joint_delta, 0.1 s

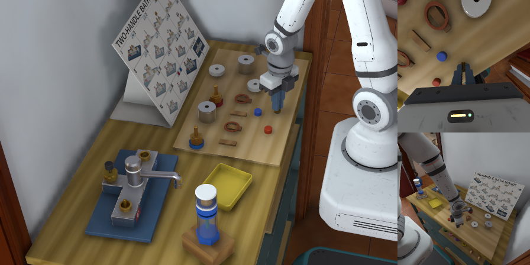R joints 30 18 142 -1 20 4, 341 -162 35, 0 -1 -100, -55 -84 0, 7. Torso joints 492. Camera 106 1329 1230, 23 -72 -65, -96 -28 -3

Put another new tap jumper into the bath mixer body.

R500495500500505500493
